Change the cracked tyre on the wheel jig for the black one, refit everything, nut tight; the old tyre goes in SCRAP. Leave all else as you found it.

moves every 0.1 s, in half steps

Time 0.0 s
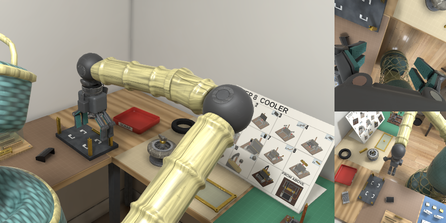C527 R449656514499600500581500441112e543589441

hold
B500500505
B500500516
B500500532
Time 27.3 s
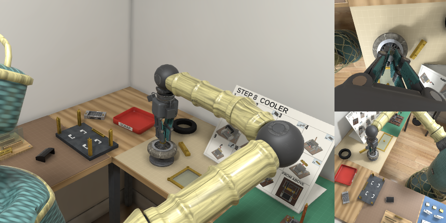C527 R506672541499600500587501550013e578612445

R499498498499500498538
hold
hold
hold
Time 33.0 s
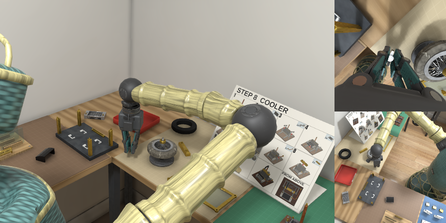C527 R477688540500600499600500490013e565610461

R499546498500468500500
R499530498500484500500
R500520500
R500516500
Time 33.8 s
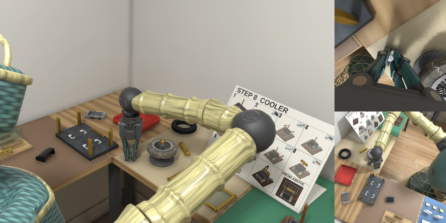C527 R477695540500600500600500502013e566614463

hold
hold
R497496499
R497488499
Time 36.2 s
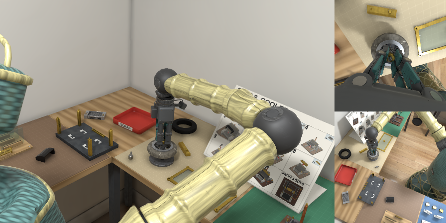C527 R506675541500600499520500402018e574602444

hold
hold
R499486498
R499472498
R498458501
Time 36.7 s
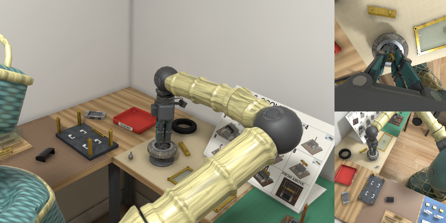C527 R506673541499600499520500402018e574601443

R493456505
R476468521
R458486538
R441498554
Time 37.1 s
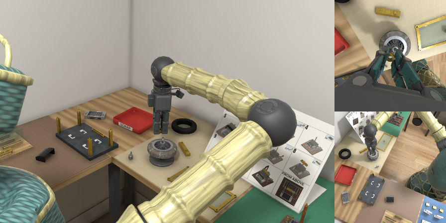C527 R503666544499600499520500402018e569598447

R432502564
R435518561
R444540552
R463568536
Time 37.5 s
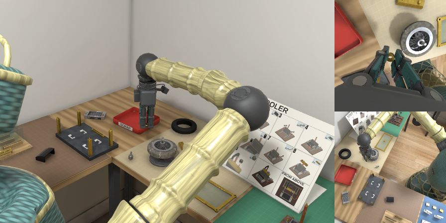C527 R488670559500600499520499402018e557598462

R478586520
R490588507
R498578501
R502558499
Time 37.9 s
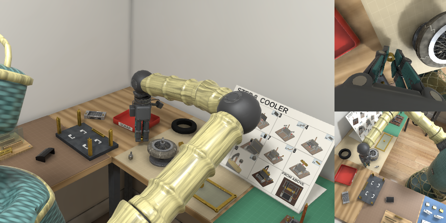C527 R485688561500600499520499402018e555605468

R502538499
R499522498
R499516498
hold
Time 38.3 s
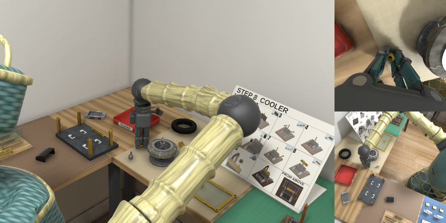C527 R485695561500600499520500402018e556607469

hold
R500502500500500500517
hold
hold
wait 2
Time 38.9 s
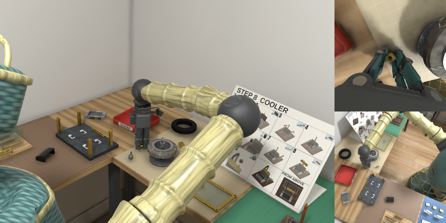C527 R485695561500600499520500402031e556608469

hold
R500498500
R500490500
R498474501
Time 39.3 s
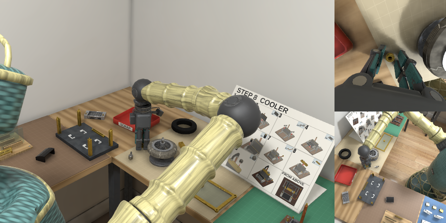C527 R485695561500600499520500402035e556607469

R497450499
R499430498
R501414497
R506410493
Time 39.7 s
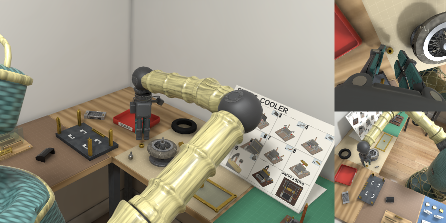C527 R485680561500600500520500402035e555602466

R519418483
R532436469500500500503
R549460453
R562480443
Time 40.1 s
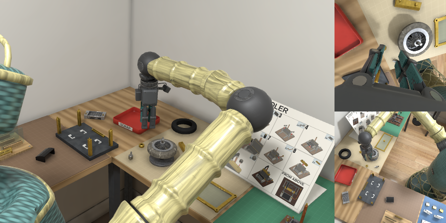C527 R492666554499600500520500402038e561596456

R564494437
R559502444
R542518460
R525534476
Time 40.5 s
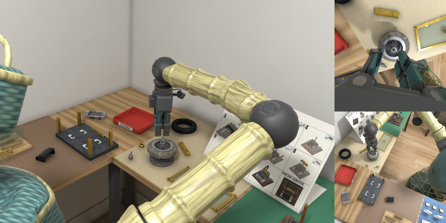C527 R505667543499600500520500402038e572599444

R512544488
R505544496
R500534500
R498524501
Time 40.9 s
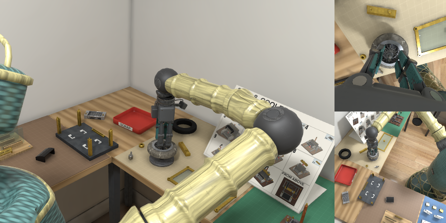C527 R507676541499600500520500402038e575602443

R497514499
hold
R498498501
R498498501499500498462
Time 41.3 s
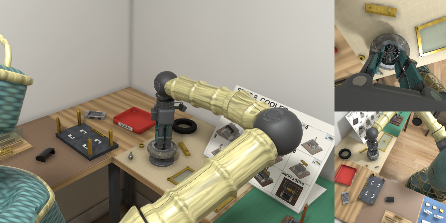C527 R506678541499600500520500402038e575603444

hold
R498500501500500500500
R500498500
hold
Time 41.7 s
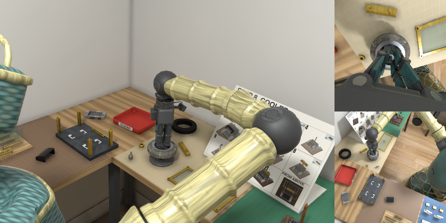C527 R506678541500600499520499402014e574602444

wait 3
R501498497
R501496497
R501486497
R499470498
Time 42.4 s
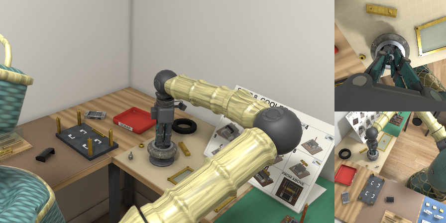C527 R506676541500600499520500402014e574602444

R499454498
R499444498
R500440500
R501444506
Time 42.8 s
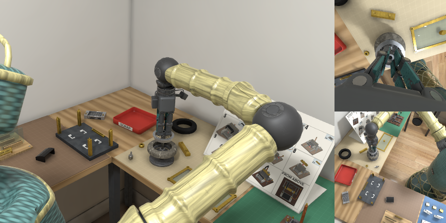C527 R507664541500600500520500402014e573598442

R499464529
R498484555
R500496581
R503502597
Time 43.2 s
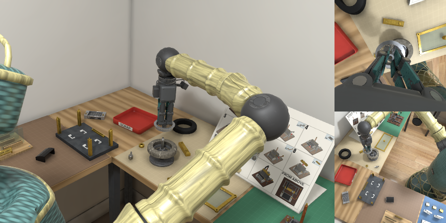C527 R507661555499600499520499402014e567597449

R503514597
R502534584
R501562558
R502584534
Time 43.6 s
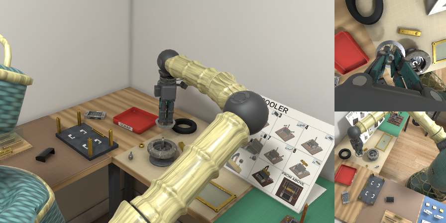C527 R507671571500600499520499402014e559601463

R500592515
R500586504
R499562498
R499540498
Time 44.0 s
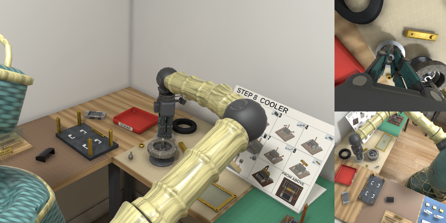C527 R508687572500600499520499402014e559609466

R499524498
R499518498
R499508498
R499502498
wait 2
